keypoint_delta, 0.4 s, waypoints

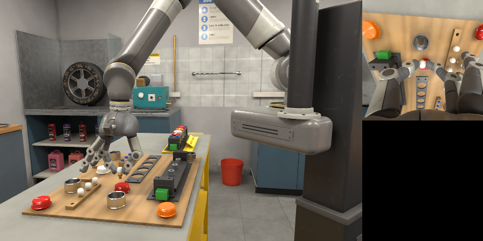R -190 256 734, -5 100 0, -99 -5 16, 13, tips 0 -20 175, 30 101 174, 0 16 178, -30 102 174. Base. Camera 369, 0 15 99, 100 1 0

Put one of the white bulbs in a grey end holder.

R602503541489498502514500498t500513495i500493503m500480492r500505496 B500500500
